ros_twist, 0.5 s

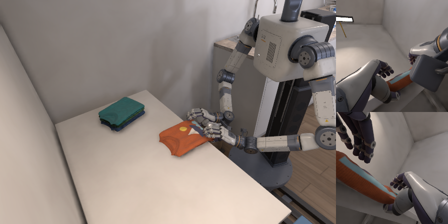R 544 20 791, 93 -5 -36, 36 -2 93, 56, tips 15 11 124, 21 83 126, 4 82 125, -13 83 122, -28 82 109. L 496 146 789, 84 -40 -36, -33 15 -93, 56, tips 15 -13 124, 21 -83 126, 4 -83 125, -12 -83 122, -27 -82 111. Base. Camera 829 910 1567, -14 -79 -59, -97 23 -8

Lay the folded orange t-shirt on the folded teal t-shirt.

right_twist: {linear: {x: -0.001, y: 0.001, z: 0.008}, angular: {x: 0.00, y: 0.00, z: 0.00}}
right_gripper: {position: 0.041}
right_thumb: {thumb_x: 0.000, thumb_y: 0.011, thumb_z: 0.000}
right_index: {index_x: 0.000, index_y: -0.016, index_z: 0.000}
right_middle: {middle_x: 0.000, middle_y: -0.013, middle_z: 0.000}
right_ring: {ring_x: 0.000, ring_y: -0.014, ring_z: 0.000}
right_little: {little_x: 0.000, little_y: -0.010, little_z: 0.000}
left_twist: {linear: {x: 0.001, y: 0.001, z: 0.008}, angular: {x: 0.00, y: 0.00, z: 0.00}}
left_gripper: {position: 0.040}
left_thumb: {thumb_x: 0.000, thumb_y: -0.011, thumb_z: 0.000}
left_index: {index_x: 0.000, index_y: 0.014, index_z: 0.000}
left_middle: {middle_x: 0.000, middle_y: 0.015, middle_z: 0.000}
left_ring: {ring_x: 0.000, ring_y: 0.016, ring_z: 0.000}
left_little: {little_x: 0.000, little_y: 0.010, little_z: 0.001}
cmd_vel: {linear: {x: 0.000, y: 0.000}, angular: {z: 0.000}}
